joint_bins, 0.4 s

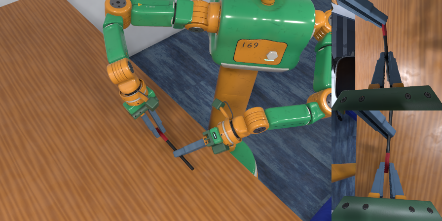R joints -35 97 29 105 -63 71 -28, 325 -262 99, 8 42 -90, 67 -70 -26, 10. L joints 62 3 -77 79 -109 42 -76, 382 -198 84, 14 -79 -59, -54 44 -72, 7. Torso joints 704. Camera 887 -200 894, -63 -5 -78, -10 99 2

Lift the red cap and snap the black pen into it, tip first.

128 128 128 128 128 128 128 1 127 119 124 133 111 129 149 0 128
